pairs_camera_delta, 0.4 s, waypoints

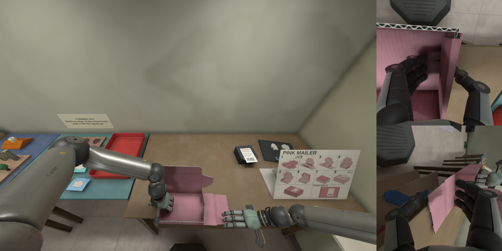R 205 483 628, -82 41 40, -57 -62 -53, 66, tips 0 -42 145, 23 41 147, 0 41 146, -23 40 147. L -141 439 682, -5 75 66, -100 -7 0, 49, tips 0 34 145, 23 -33 146, 0 -33 146, -23 -32 146. Base. Head 0 41. Camera 802, 0 -75 -66

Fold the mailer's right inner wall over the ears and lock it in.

R: position x=-37 y=-20 z=-11 rotation rx=-0.1 ry=+4.5 rz=-5.1 grip=+1 thumb thumb_x=+0 thumb_y=+0 thumb_z=+0 middle middle_x=+0 middle_y=+0 middle_z=+0 ring ring_x=+0 ring_y=+0 ring_z=+0 | L: position x=-1 y=+8 z=+6 rotation rx=-0.1 ry=-1.0 rz=+1.0 grip=+6 thumb thumb_x=+0 thumb_y=+0 thumb_z=+0 index index_x=+0 index_y=-5 index_z=+2 middle middle_x=+0 middle_y=-6 middle_z=+2 ring ring_x=+0 ring_y=-10 ring_z=+2 | base forward=+0 left=+0 turn_left=+0.0 | head pan=+0.0 tilt=+0.1
